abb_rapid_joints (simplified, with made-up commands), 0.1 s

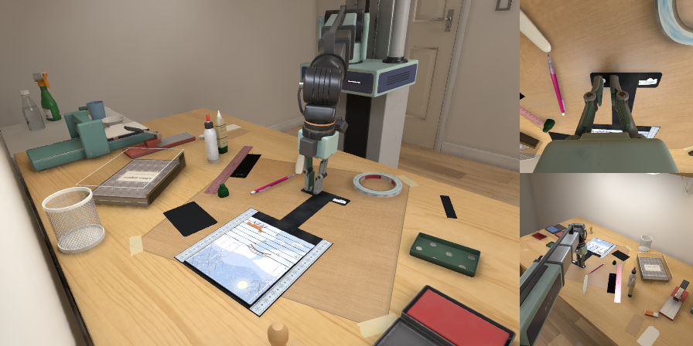R joints -34 84 122 135 -4 -86 26, 643 384 18, 1 -7 -100, -15 99 -7, 12. Torso joints 582. Camera 1151 822 382, -56 -70 -44, -76 64 -5
MoveAbsJ [-34.1,83.9,122.4,135.0,-3.6,-85.8,25.7], v10, fine, tool0;
g_MoveTo 12.1;
Set_torso [581.5];

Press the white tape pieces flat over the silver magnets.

MoveAbsJ [-34.2,83.9,123.0,135.5,-3.6,-85.8,25.9], v30, fine, tool0;
